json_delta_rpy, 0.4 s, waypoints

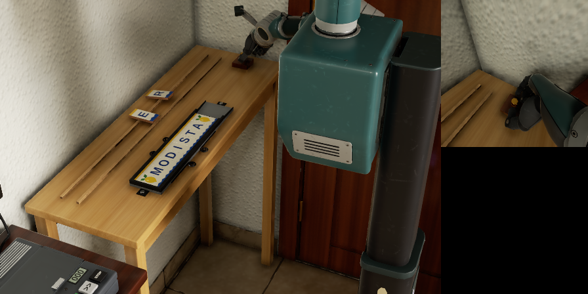R 512 -737 27, 50 7 -86, 14 -99 0, 18, tips 17 23 106, 17 69 107, 6 43 74, -10 40 66, -22 39 59. Base. Camera -217 1095 1082, 33 -75 -58, -92 -39 -2

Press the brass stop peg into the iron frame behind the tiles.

{"arm": {"position": {"x": 0.0, "y": -0.8, "z": -2.4}, "rotation": {"roll": 0.0, "pitch": 0.0, "yaw": -0.1}, "grip": 0.14, "thumb": {"thumb_x": 0.3, "thumb_y": 3.5, "thumb_z": -0.5}, "index": {"index_x": 0.3, "index_y": -4.0, "index_z": -0.2}, "middle": {"middle_x": 0.3, "middle_y": 0.5, "middle_z": 0.0}, "ring": {"ring_x": -0.1, "ring_y": 0.6, "ring_z": 0.4}, "little": {"little_x": 0.6, "little_y": 0.8, "little_z": 0.2}}, "base": {"forward": 0.0, "left": -0.2, "turn_left": 0.0}}
